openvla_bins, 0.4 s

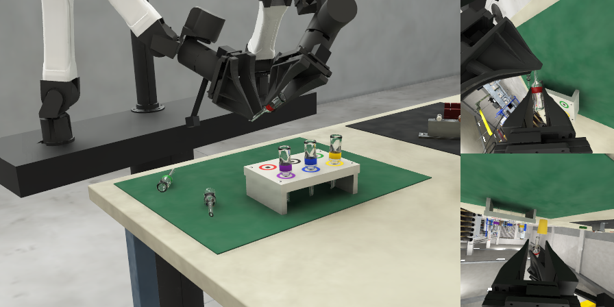R 45 -79 1094, 76 50 -42, 59 -24 77, 32. L 80 -94 1064, -46 85 -24, 76 52 38, 19. Camera 359, -5 -95 -30

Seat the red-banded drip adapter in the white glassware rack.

110 128 120 142 139 135 108 127 133 118 118 134 110 51
